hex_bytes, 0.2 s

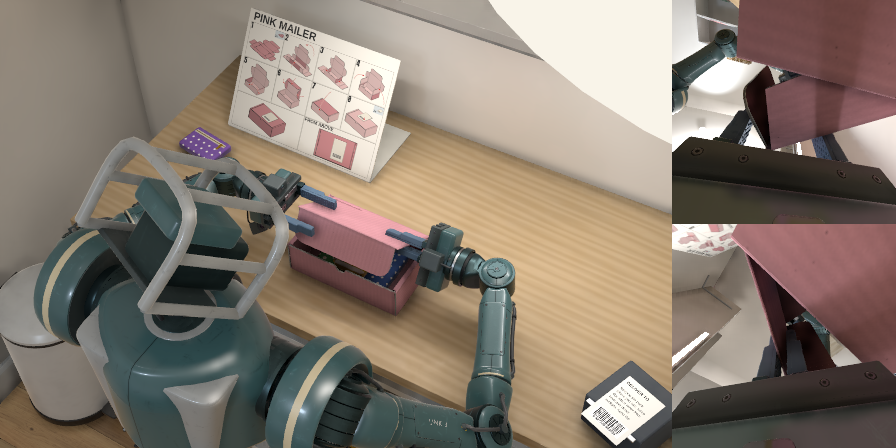R 33 1460 1293, -86 2 51, -28 82 -50, 8. L -99 1448 1342, 85 0 -53, 53 2 85, 67. Base. Camera 2340, -3 74 67, 100 5 0

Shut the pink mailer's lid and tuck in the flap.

80182C7FD7FF809791F2F8438207FA8067F79217AE800800800
